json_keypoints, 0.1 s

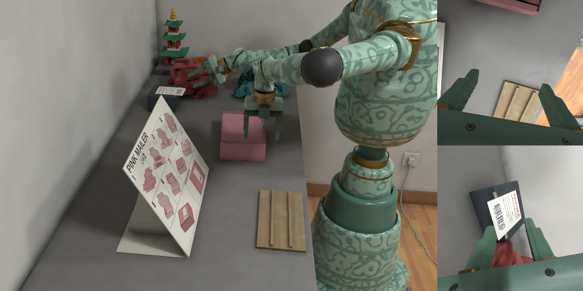R 690 -248 932, 89 8 -45, 45 0 89, 40. L 398 229 962, 1 0 -100, -100 -8 -1, 84. Base. Camera 395 1504 1659, 9 -86 -50, -99 -12 2
{"right": {"points": [582.7, -257.1, 985.3, 676.1, -248.0, 904.8, 703.1, -248.1, 958.4]}, "left": {"points": [397.2, 229.0, 1082.4, 346.1, 225.2, 962.0, 450.1, 233.8, 962.8]}, "base": [0.0, 0.0, 0.000]}

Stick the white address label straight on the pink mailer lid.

{"right": {"points": [583.0, -258.1, 981.8, 678.6, -249.2, 904.6, 702.9, -249.2, 955.0]}, "left": {"points": [397.6, 228.9, 1082.3, 346.4, 225.2, 961.9, 450.5, 233.8, 962.7]}}
